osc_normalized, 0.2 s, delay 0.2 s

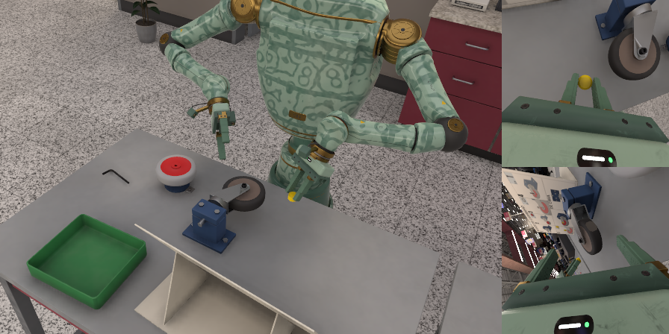R 399 -132 154, 70 53 -48, -38 -29 -88, 110. L 462 121 138, 42 -27 -86, -54 -84 0, 26. Base. Camera 1342 374 966, -71 -31 -64, -44 89 6

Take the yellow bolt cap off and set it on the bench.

[0.000, 0.000, 0.000, 0.000, 0.000, 0.000, -1.00, -0.008, 0.058, -0.268, 0.000, 0.000, 0.000, 0.71, 0.000, 0.000, 0.000]
